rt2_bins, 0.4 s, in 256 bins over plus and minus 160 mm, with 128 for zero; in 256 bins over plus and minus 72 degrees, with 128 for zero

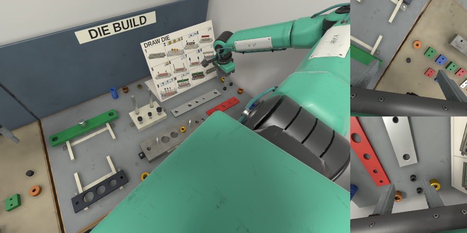R 396 -717 102, -8 -19 -98, 94 -33 -1, 50. L 600 140 253, 0 0 -100, -15 99 0, 110. Base. Head -47 53. Camera 106 -56 686, 41 -44 -80, -73 -69 0

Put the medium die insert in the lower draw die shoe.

0 149 67 104 124 129 115 139 128 128 128 128 128 128 0 128 128 128 128 128
